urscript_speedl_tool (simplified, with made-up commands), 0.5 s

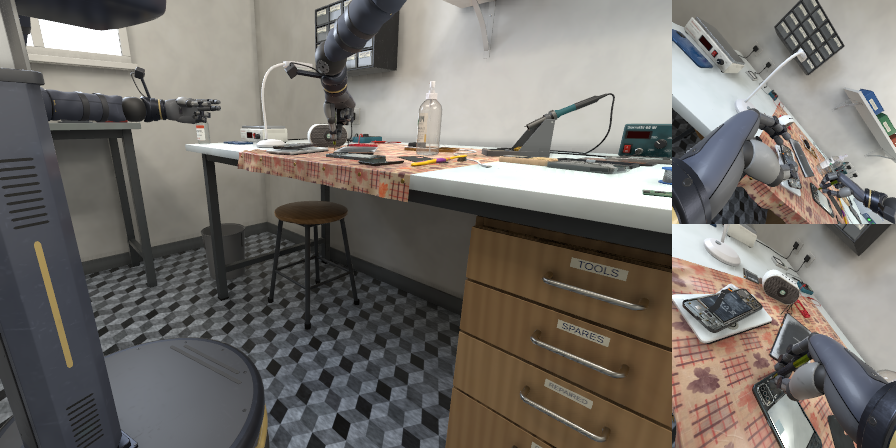R -4 39 980, 2 99 15, 17 -15 97, 2, tips 14 39 124, 24 58 125, 5 55 124, -10 42 56, -22 42 51. L -383 -49 1109, 97 0 -24, -24 0 -97, 35, tips 15 -22 124, 24 -72 125, 6 -72 125, -10 -40 66, -22 -39 59. Base. Camera 856, 0 29 96, 100 0 0

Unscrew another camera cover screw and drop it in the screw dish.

right: speedl(in_tool([-0.003, 0.000, 0.000, -0.01, 0.05, -0.38]), a=5)
right: rq_move(255)
right: set_thumb([0.000, 0.000, 0.000])
right: set_index([0.000, 0.000, 0.000])
right: set_middle([0.002, 0.002, 0.002])
right: set_ring([0.000, 0.002, -0.002])
right: set_little([0.000, 0.000, 0.000])
left: speedl(in_tool([0.000, 0.000, 0.000, 0.00, 0.00, 0.00]), a=5)
left: rq_move(163)
left: set_thumb([0.000, 0.000, 0.000])
left: set_index([0.000, 0.000, 0.000])
left: set_middle([0.000, 0.000, 0.000])
left: set_ring([0.000, 0.000, 0.000])
left: set_little([0.000, 0.000, 0.000])
set_base([0.000, 0.000, 0.000])
